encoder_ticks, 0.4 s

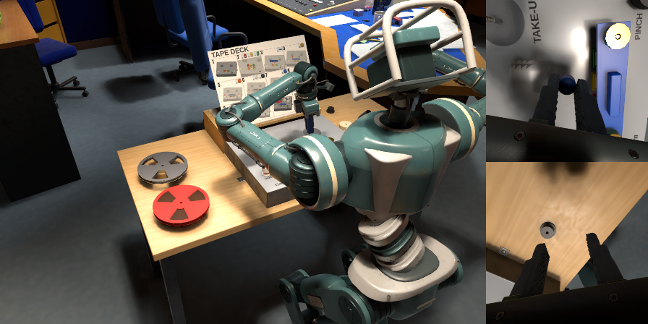R joints 104 85 -85 115 -81 107 77, 349 -401 177, 0 0 -100, -70 -71 0, 44. L joints 88 15 -74 98 -86 98 -24, 404 -21 158, -4 -15 -99, -96 29 0, 19. Torso joints 269. Base. Camera -533 657 838, 74 -33 -59, -42 -91 -2
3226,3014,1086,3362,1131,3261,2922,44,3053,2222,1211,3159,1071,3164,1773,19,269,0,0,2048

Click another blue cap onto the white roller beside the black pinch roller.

3226,3015,1086,3362,1132,3260,2922,44,3075,2050,1188,3088,1055,3137,1892,0,269,0,0,2048
